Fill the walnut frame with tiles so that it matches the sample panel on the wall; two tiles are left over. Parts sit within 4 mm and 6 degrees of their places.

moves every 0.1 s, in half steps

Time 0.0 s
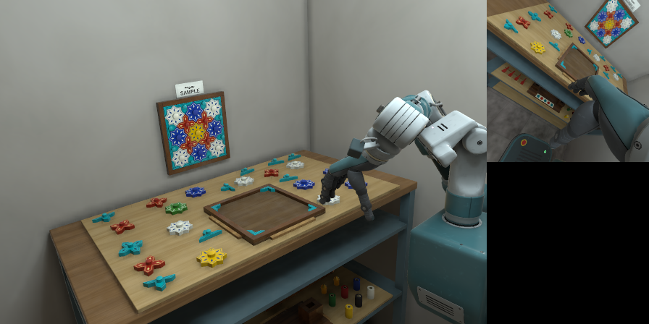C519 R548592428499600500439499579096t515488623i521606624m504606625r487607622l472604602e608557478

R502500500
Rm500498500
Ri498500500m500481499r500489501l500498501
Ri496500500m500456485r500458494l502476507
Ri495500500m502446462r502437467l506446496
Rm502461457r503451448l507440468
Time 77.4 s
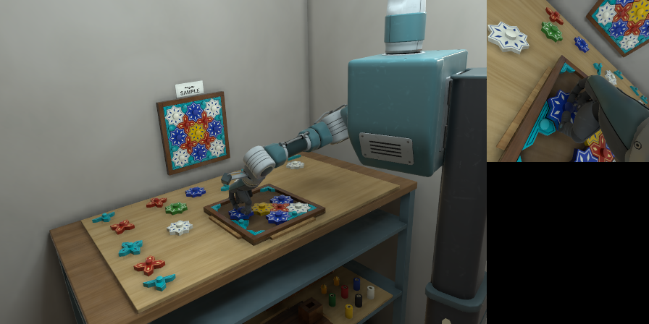C519 R488635514501600502445498583009t518531606i519563608m506545563r490543556l478542551e572576536

R499512497
R500512496
R500512496
R501510498
R501506498
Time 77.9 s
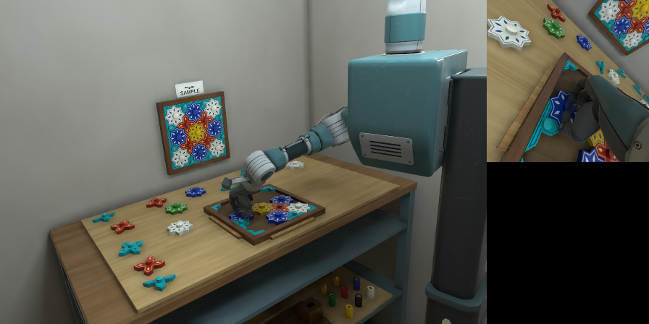C519 R488638514501600502445499583009t518531606i519563608m506545563r490543556l478542551e573578535

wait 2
Rt501504499i500496499
Rt500499500i500499500
R500498496i500501500
R499496497t500498500i500502500
R501486498t500498500i500502500
R501474498t500497500i500503499
R501468498i500502500m500499503r500499502l500499501e498484510
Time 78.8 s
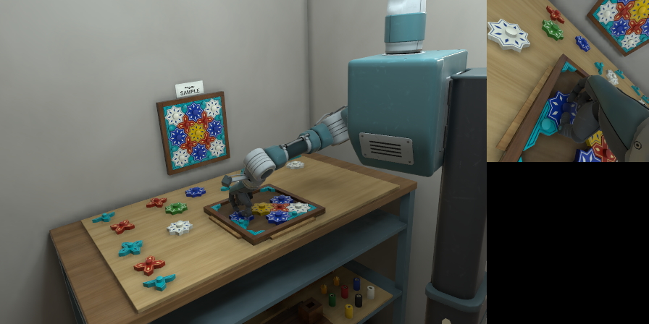C519 R488636514501600502445498583013t518528606i518566608m506545563r490543556l478542551e573577536

R499466497497500501500i499501500m500499507r500497503l500500503e497480512
R499458497m500498507r500498506l500499504
R501454498497500501500m500500506r500499504l501497504
R501468498m500500505l501498505
R501488498498500499500r500500502
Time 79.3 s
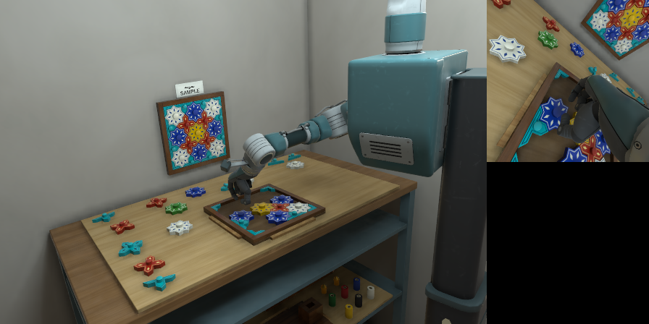C519 R488626514499600500445499583014t518526606i517567608m506543572r490540562l479539557e573573539

Rr500500502
Rr500500502l500500502
Rr500500502 B500500501
Rr500500502 B500499507
B500496518
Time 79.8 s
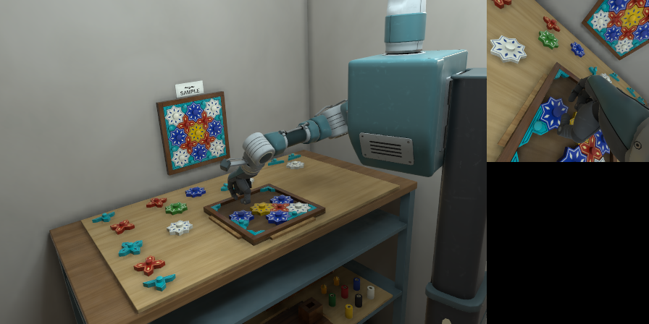C519 R487626513500600500444500583014t518526606i517567608m506543574r490540565l478539560e572573539

B499494532
B499492544
B499490555
B500488563
B500487570
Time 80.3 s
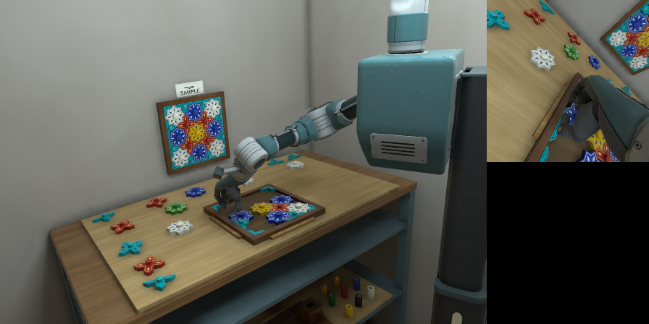C519 R478626498500600500431500572014t518526606i517567608m506543574r490540566l478539560e557573537

Rm500500501 B500486574
B500486576
B500486576
B499486573
B499487567
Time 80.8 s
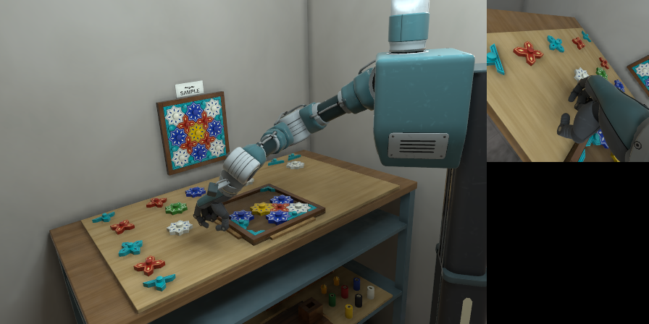C519 R469626472500600500415500552014t518526606i517567608m506543574r490540566l478539560e534573529

B499489559
B500491550
B500493539
B500495527
B500498514
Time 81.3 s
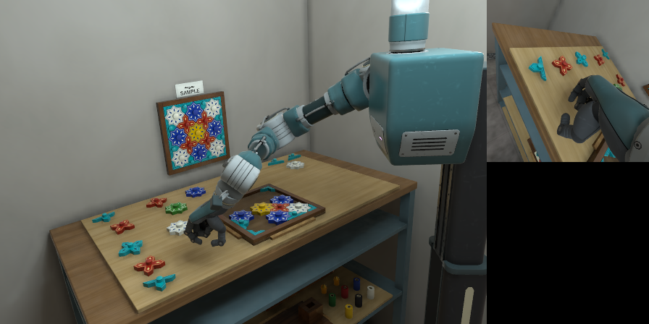C519 R467626451500600500406500534014t518526606i517567608m506543574r490540566l478539560e521573521

hold
hold
hold
hold
R485502490500502500500
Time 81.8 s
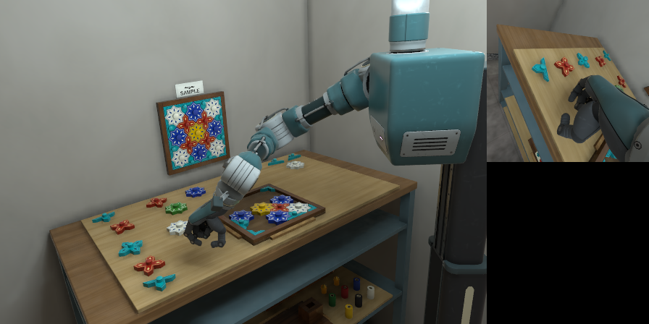C519 R467626450500600500406500533014t518526606i517567608m506543574r490540566l478539560e521573521

R465506484500504500500t500503499i500497499m500500499l501500499
R446508476500506500500t500501500i500499500m500501500
R436510470500506500500t500503499i500498499m500500499l500500499
R427512466t500500501i500500501m500500501l500500501
R424516466501504502500l500500501e477490433
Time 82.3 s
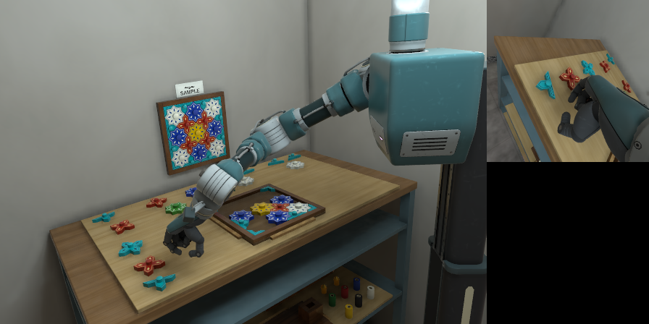C519 R452628444501600500407501537011t518529606i517566607m506543574r490540566l479539559e516573509

R428518468501506502500e479488429
R437520472499506503500
R456524480498504501500
R474526487
R490516494501502502500
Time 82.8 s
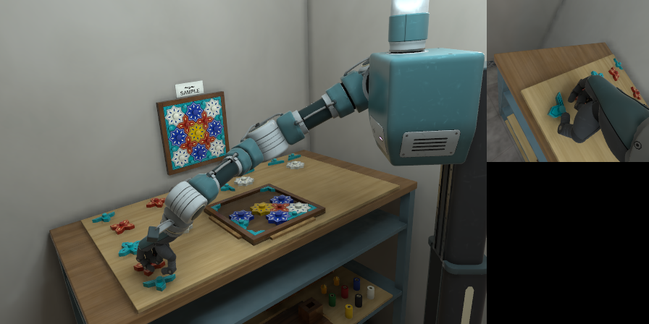C519 R438634438501600500409501541012t518528607i517566608m506543575r490540566l479539560e513572493

R499506498
hold
hold
R504512500
R505524501498502501500t500503500i500497500
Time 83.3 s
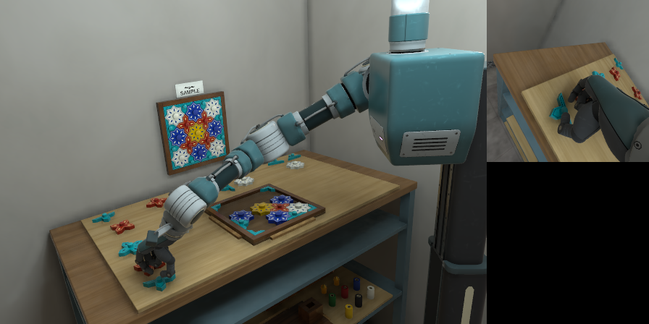C519 R437636438500600500409500542012t518528607i517566608m506543575r490540566l479539560e513572492

R504524500t500502499i500497499m500500499l500500499
R502516499
R502508499t500501499i500498499
Rt500503498i501496498m500500498r500500498l500500498
Rt500503501i500497501m500500501r500500501l500500501
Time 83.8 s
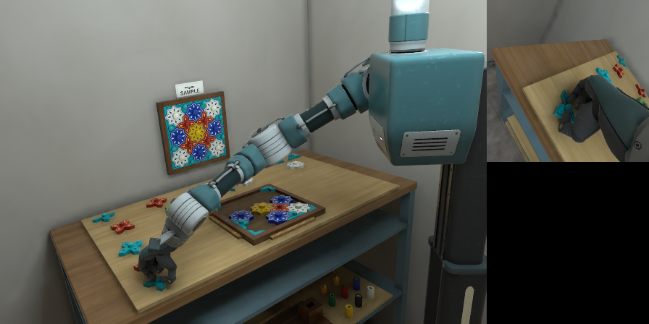C519 R437640438500600499409500542007t518531605i518562607m506543573r490540565l479539559e514574491

Rt500503501i500496501r500500501
Rt500499500i500500501
Rt500502498i500498498m500501499r500500499l501500499
Rt501505497i501496497m500500497r500500497l501500497
Ri501495497m500500497
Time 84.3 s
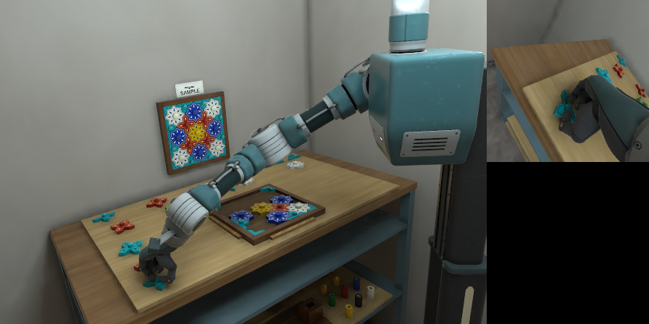C519 R437640438500600499409500542004t518533605i518560607m506543573r490540565l479539559e514574491

R503498498t501506498i501494498m500500497r500500497l501500497
R502486499m500500497r500500497
R503472501t500506498m500500497r500500497l501500498
R504462502501498502500t500507498i501493497m500500497r500500497l500500498
R507460508m500500497r500500497l500500498
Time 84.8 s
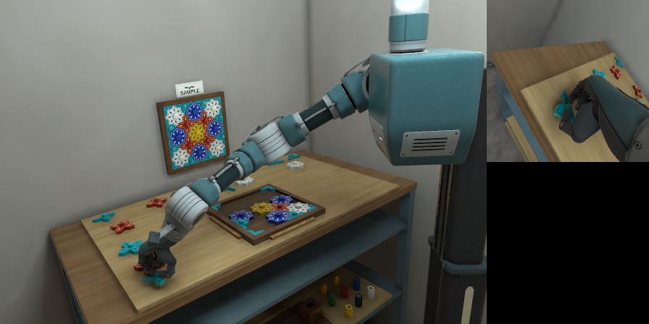C519 R438636439500600500409500542004t518534606i518560608m506543568r491540560l479539555e513573494

R512458528500496500500e494480545
R520458551500494500500m500500497r500501498l500501498
R533468576500494500500
R540482592500494500500
R544492599501494497500m500501499r499501499l500501499e537494606
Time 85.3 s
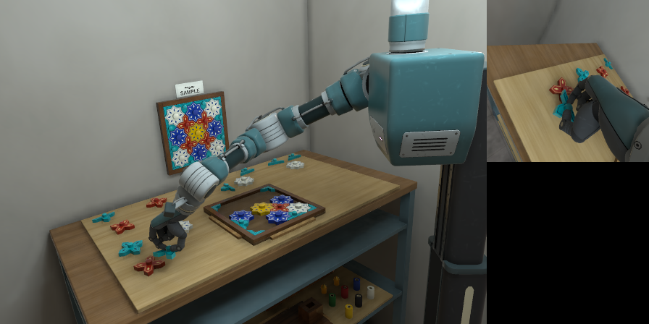C519 R444627455499600500407499538003t518534606i518560608m506543564r491540557l479540552e516570514

R544496599501492497500e541488601
R543500597500492500500e548488597
R543500597500494500500m500501499r500502499l500501499e555488593
R543498597500494500500e560486586
R542498596500494500500e564480581
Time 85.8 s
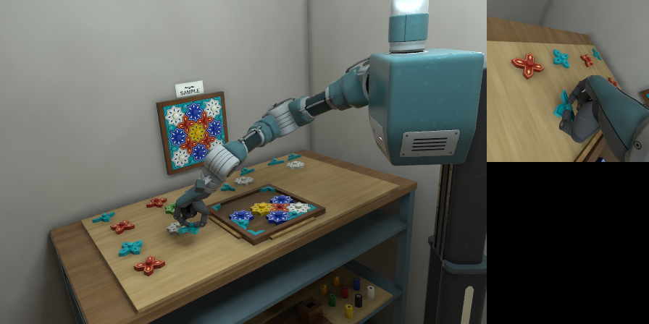C519 R455627482499600500405500532004t518534606i518560608m506545563r490543556l478542551e530567541

R542500596502494499500
R542500599502494499500
R542498599500494500500
R543498598500494500500
R543498598500494500500e576462555
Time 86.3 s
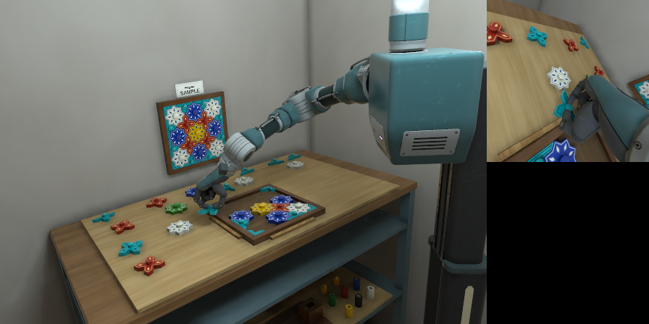C519 R466627509499600500403500526004t518534606i518560608m506545562r490543556l478542551e550560560

R542500596499494498500e575458549
R542500596499494498500e578460542
R541500594500494500500e575466533
R537504587500494500500e566466526
R532510574500494500500
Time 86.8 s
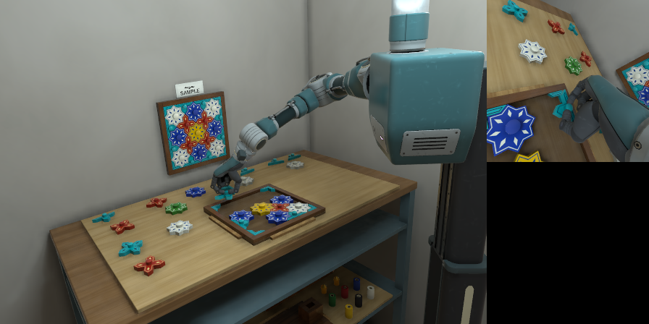C519 R477628535500600500402500520004t518534606i518560608m506545562r490543556l478542551e570550570

R522514550500494500500
R513518527
R506512510500498500500
hold
hold
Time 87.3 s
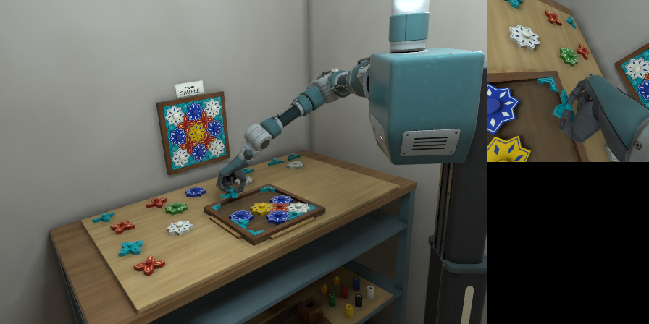C519 R480631543500600499401500517004t518534606i518560608m506545562r490543556l478542551e574548571

hold
hold
R504508495503498505500
R504518495504498507500
R505522497503498505500
R502520496
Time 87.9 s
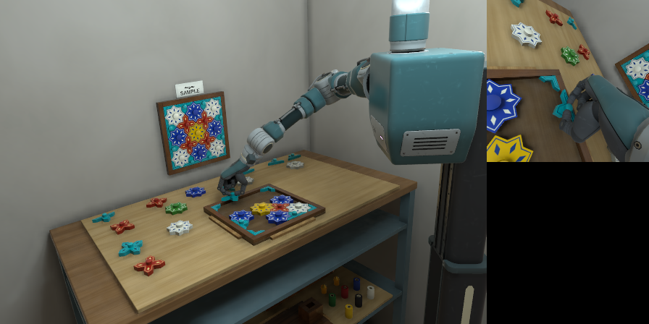C519 R481634543497600501401497516004t518534606i518560608m506545562r490543556l478542551e575550571

R501518497
R498514501
R500512500
R502510499
hold
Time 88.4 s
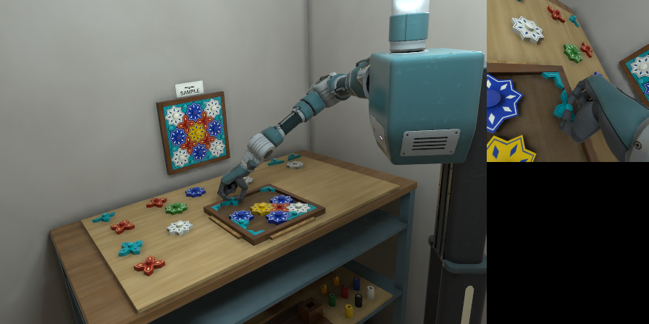C519 R480639543497600501401497516004t518534606i518560608m506545562r490543556l478542551e574552570

R501500497
hold
hold
Rt500505498i501494497
Rt500502499i500498499
Rt500499500i500501500
Rt500498500
Ri500502500
Ri500501500
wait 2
R503496498t500498500i499502500
R503482498
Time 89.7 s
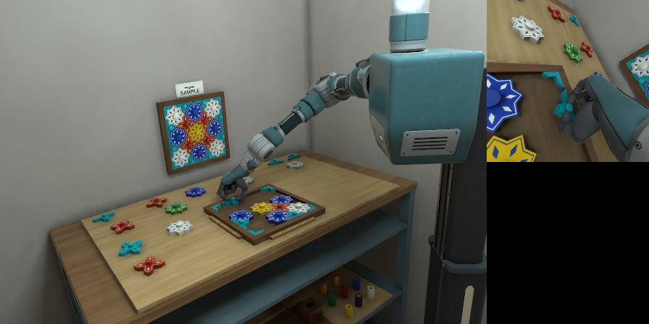C519 R480638543497600501401497516009t517531606i518563608m506545562r490543556l478542551e574552570

R500468500500502500500i500502500m500499503r500499502l500499502
R491464505500508500500m500498507r500499504l500499503
R480468517500514500500t500497501i500503500m500498507l501497504
R461476532498524501500t499495501i499505500m500500506r500499506l501498505
R445486549499534498500m500500505l500500503
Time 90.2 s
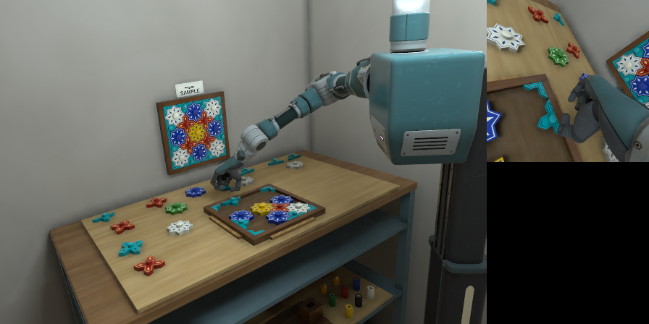C519 R474631549497600501405497530015t517526607i517568608m506543571r490541562l479539556e572550570

R430492562499538498500t500498500r500499505l500500503
R422496569499538498500m500500502r500500502e436516477
R420498570499540498500r500500502l500500502e427516471
R420498570500540500500e420518463
R425504565500540500500
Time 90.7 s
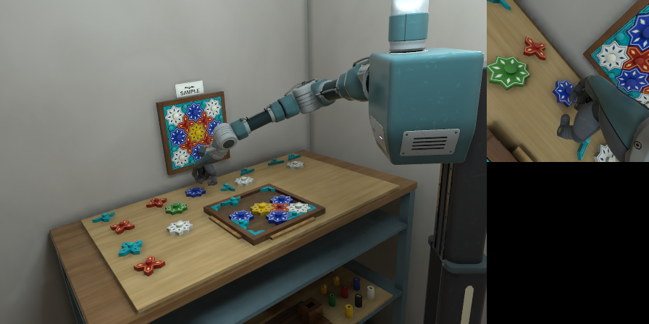C519 R452630568499600500421499562017t517525607i517569608m506543574r490541566l478539559e555555563

R433510560502538499500l501500501
R453522542502534499500
R471526526502528499500
R488518512502516499500
hold
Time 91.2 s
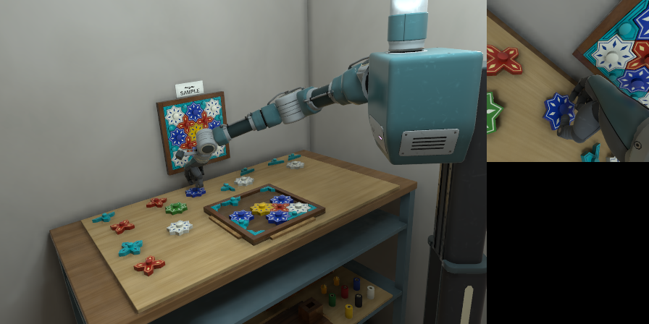C519 R443635577501600499438501579017t517525607i517569608m506543574r490541566l479539560e539560552

hold
R502498496501500502500
R502498496
hold
R503500498
R501510497
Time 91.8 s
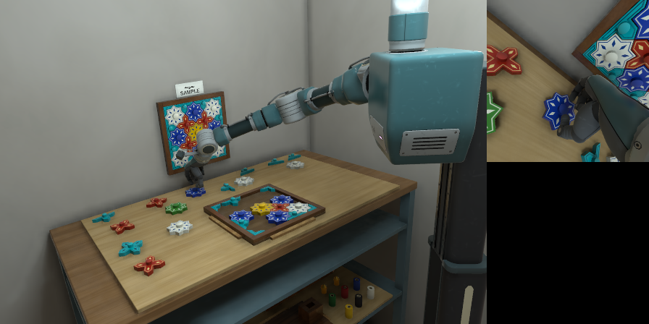C519 R443635577500600500438500579017t517525607i517569608m506543574r490541566l479539560e539560552

R500522496t500503500i500497500
R501524495t500502499i500498499
R503516498502500499500t500504498i501496498m500500498r500500498l500500498
R503506498t500499500i500499500m500500501r500499500l500499500
Rt500501500i500497500m500501500r500500499l500500499
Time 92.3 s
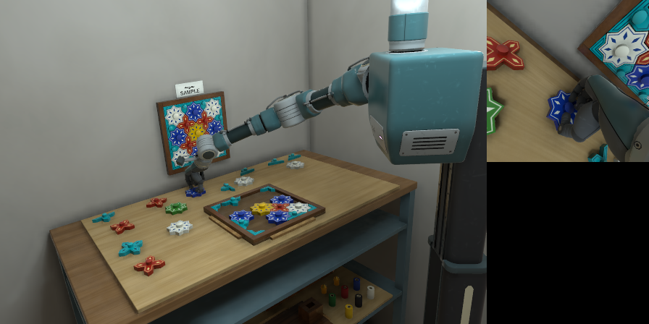C519 R442640577500600500438500579012t517528606i518566607m506543573r490540565l479539559e537563549

Rt501504499i501495499m500500497r500500497l500500498
Rt501507498i501493498l501500497
Rt501507498i501494498m500500497r500500497l501501497
R502496496i501494498m500500497r500500497
R502486496t500507498m500500497l500500498
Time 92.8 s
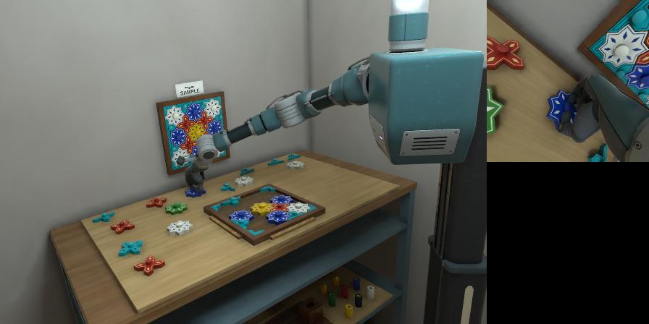C519 R443640577500600500438500579009t518530606i518563607m506544570r490540562l479540556e537563550

R502472496i501493498m500500497r500500497l500500498
R504460495t500507497i501492497m500500497l500500498
R511458491t501507497m500500497r500501497l500501498
R528456481
R547458470500502500500m500501498l500501498e542474540
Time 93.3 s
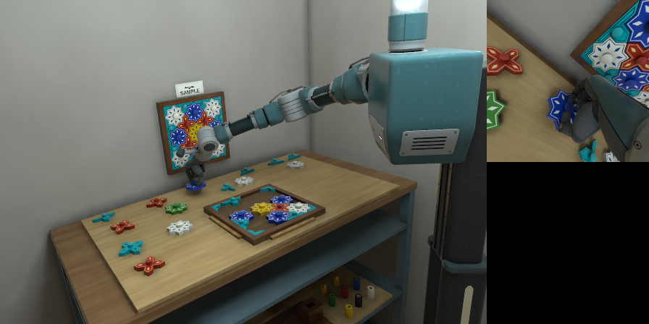C519 R444633576500600500438500579008t518531606i518563608m506544565r491541558l479540552e542559555

R565468457r499501499e555478542
R578482447500502500500e560484539
R585492443e559488533
R587496442499502498500r500501499l500501500e556488528
R587498442499502498500e551488523
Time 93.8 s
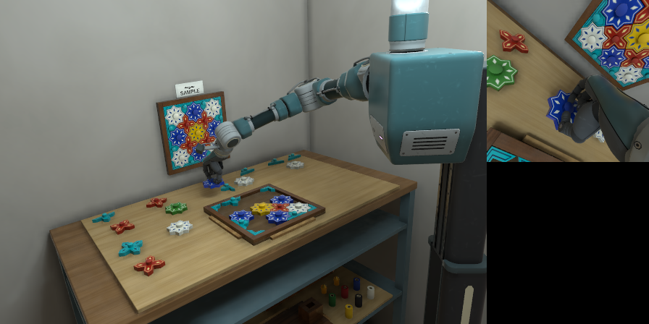C519 R465627562499600500440499580009t518531606i518563608m506545563r490542556l478541551e558554565

R587500442
R587500442500502500500
R585502443
R576506448499502498500
R564512455
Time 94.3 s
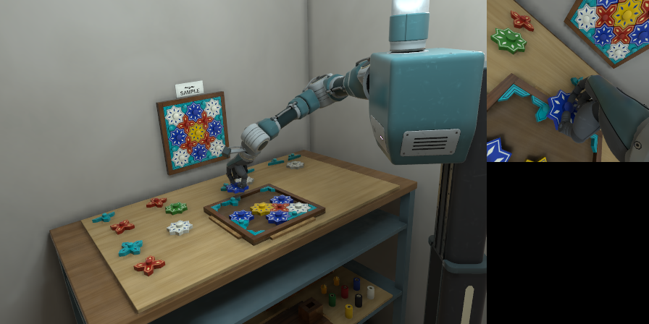C519 R487628548499600500441499581009t518531606i518563608m506545563r490542556l478542551e570552569

R545518469499502498500
R526518480
R511510491
R506504494
hold
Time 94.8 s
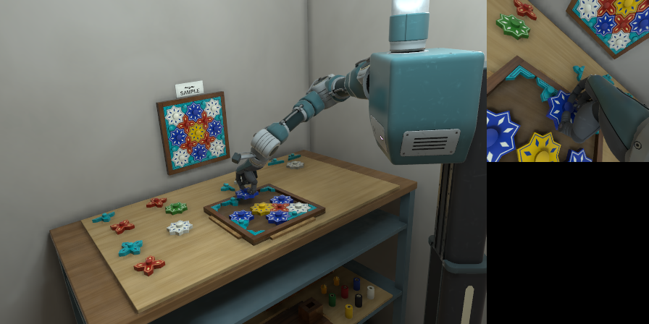C519 R493631543500600500442500581009t518531606i518563608m506545563r490542556l478542551e571553570

hold
R501504497501498502500
R501510497502496503500
R503512498502498503500
R503512498
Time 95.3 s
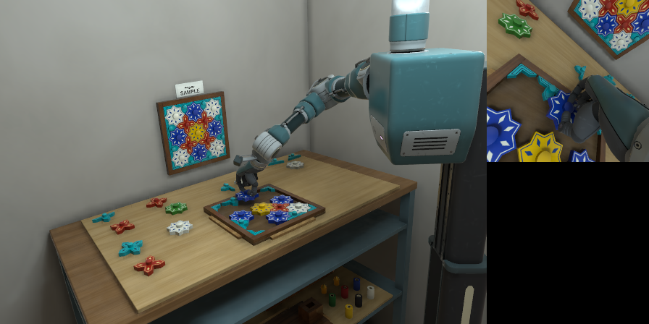C519 R493633543498600500441499581009t518531606i518563608m506545563r490542556l478542551e572554569

R502512499
R501512497
R502512499
R502512499
R502512499
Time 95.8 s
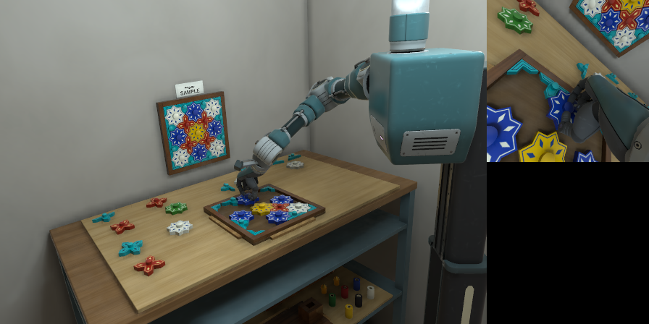C519 R493637543498600501441498581009t518531606i518563608m506545563r490542556l478542551e571555569

R501510497
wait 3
Rt500504499i501496498
Rt500500499i500499500
Rt500499500i500501500
R502494499t500498500i500502500
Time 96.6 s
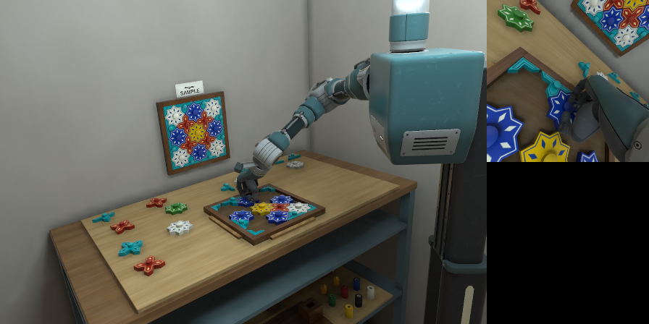C519 R493639543498600501441498581010t518530606i518564608m506545563r490542556l478542551e570556569

R503480498t500497500i500502499e503484505
R502468499t500497500i500503500
R501464509m500499503r500499502l500499502
R503468524500502500500t500501500i499500500m500500506r500499504
R501474548500504500500i500499500m500500506r500497505l501498505
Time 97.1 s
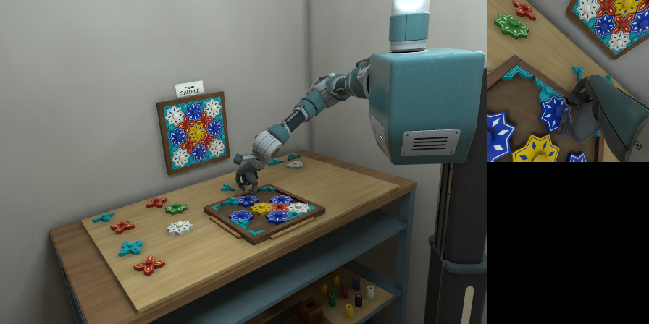C519 R493632546498600501441498581014t518527606i517567608m506544566r490542558l478541552e573552570

R501482569500506500500m500500506r500499506l500499503
R499490586500506500500m500499505l501498503
R500494595500506500500r500501503l501499503
R500496599500506500500m500500502r500500502
R500498599500506500500r500500502l500500502
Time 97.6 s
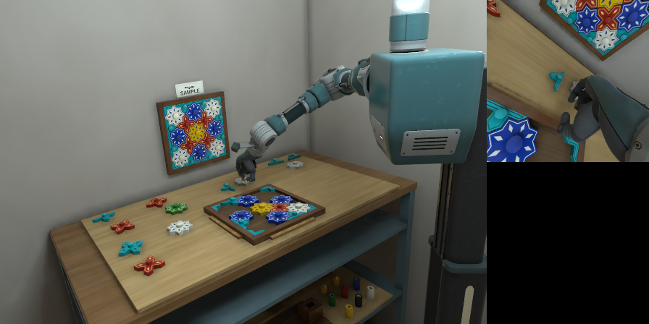C519 R493629567498600500445499584012t518528606i518566608m506543573r490541564l479539558e580546572

R500498599500506500500
R500498599500506500500l500500501
R502498598500506500500
R501498597500506500500
R499498598500506500500e487502498
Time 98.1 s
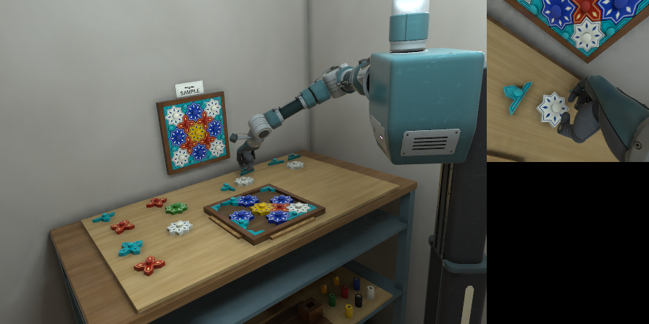C519 R493630597499600499451500587012t518528606i518566608m506543574r490540566l479539559e582545573

R499500598500506500500e477506497
R501506592503506501500e472510496
R503514580503506501500
R500522556500504500500
R502528531500504500500
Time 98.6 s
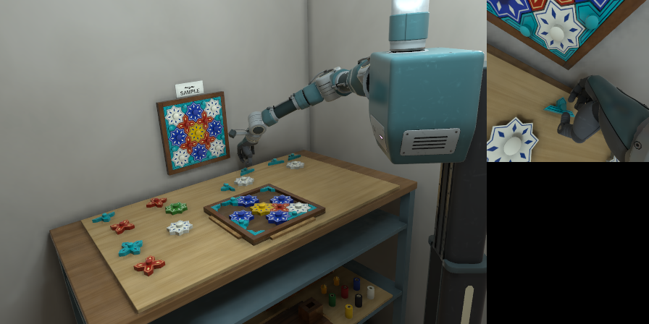C519 R492632620500600500455500589012t518528606i518566608m506543574r490540566l479539559e575548571

R503518512
R503504501
hold
hold
hold
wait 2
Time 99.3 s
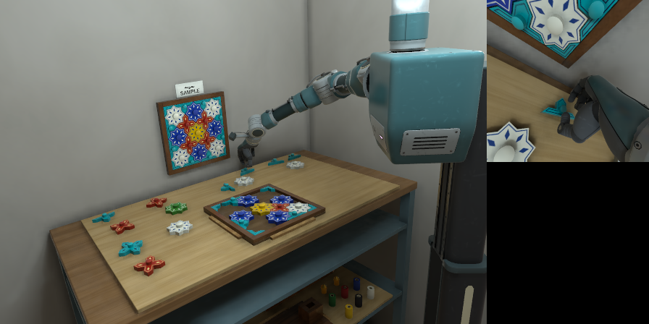C519 R492635623500600500456500590012t518528606i518566608m506543574r490540566l479539559e574549571

R501498495
hold
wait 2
R501496497
Re501516497
R501496497e507526496
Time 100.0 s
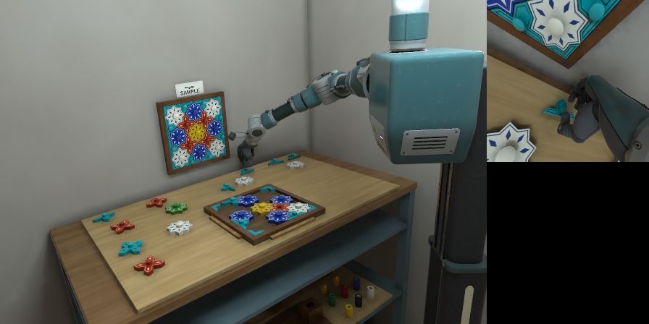C519 R492635622500600500456500590012t518528606i518566608m506543574r490540566l479539559e574550571

Re506528494
Re508528493
R502496496e503530494
Re505530493
R501496497e502530492
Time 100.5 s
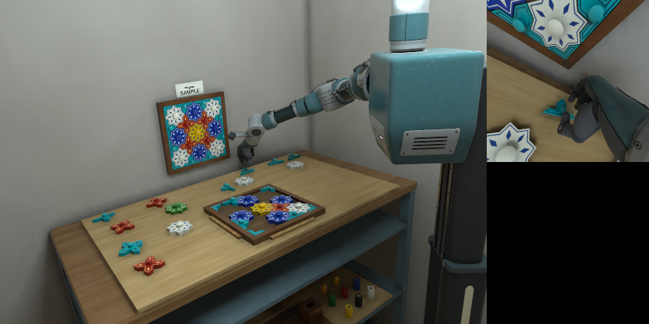C519 R492635622500600499456500590012t518528606i518566608m506543574r490540566l479539559e577557569

Re501534490
Re502536487
Re502536487
R501498497503500501500e498540485
Re499540482
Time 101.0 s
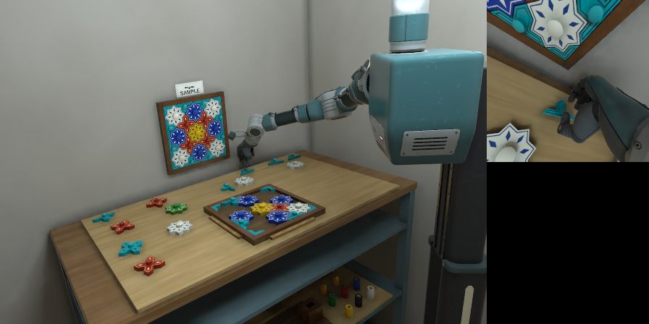C519 R492635622500600499456500590012t518528606i518566608m506543574r490540566l479539559e578566567

Re495542480
R503496498e494544478
Re490546476
Re487546473
Re483544471
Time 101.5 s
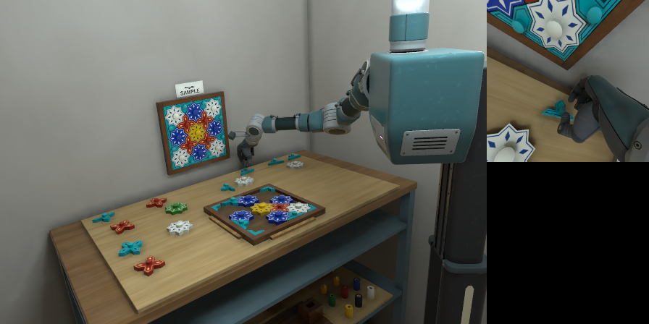C519 R492635622500600500456500590012t518528606i518566608m506543574r490540566l479539559e578577561

R502498499e480542470
Re476540468
R503498498e473538465
Re471534466
hold
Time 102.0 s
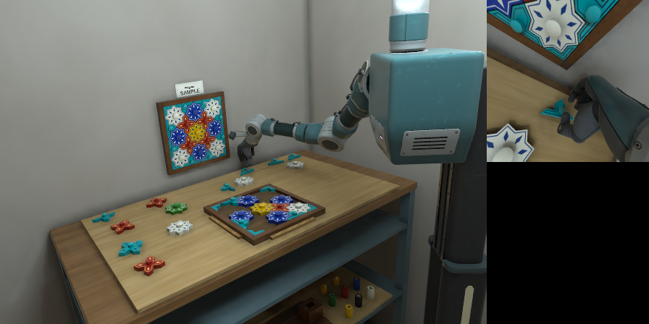C519 R492635622500600500456500590012t518528606i518566608m506543574r490540566l479539559e573588552

hold
hold
hold
hold
R501504495
R502510492
